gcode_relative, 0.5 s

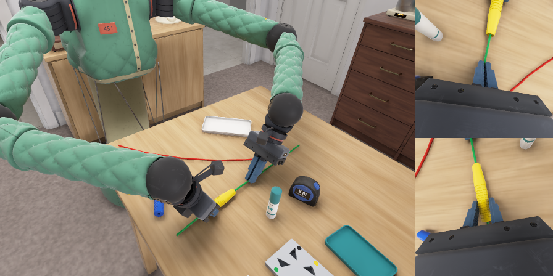R 948 -65 19, -9 50 -86, 99 17 -1, 24. L 921 91 18, 9 -49 -87, -99 -17 0, 4. Camera 1307 -291 589, -66 41 -63, 52 85 0

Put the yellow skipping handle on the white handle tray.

T1 G91 G1 X0.0 Y-0.2 Z0.0 A0.0 B0.0 C0.0 S0.1
T2 G91 G1 X-12.7 Y76.1 Z4.9 A0.0 B0.0 C0.0 S0.1
